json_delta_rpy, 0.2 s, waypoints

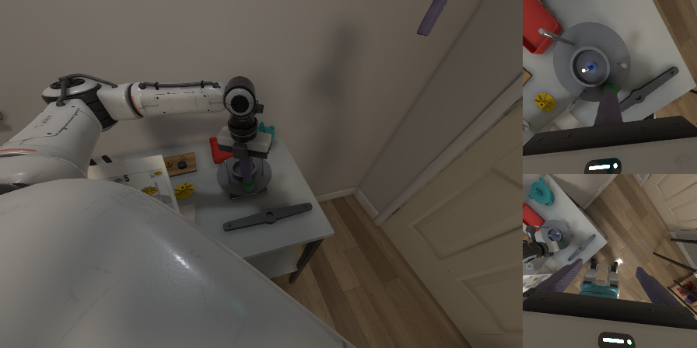R 439 -31 1335, 0 0 -100, 0 -100 0, 128. L 403 285 945, 0 0 -100, 34 -94 0, 0. Base. Head 35 48. Camera 135 45 1363, 55 38 -74, 57 -82 0

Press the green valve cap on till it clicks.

{"left": {"position": {"x": 0.0, "y": 0.0, "z": -3.8}, "rotation": {"roll": 0.0, "pitch": 0.1, "yaw": 0.0}}, "head": {"pan": -0.1, "tilt": 0.0}}
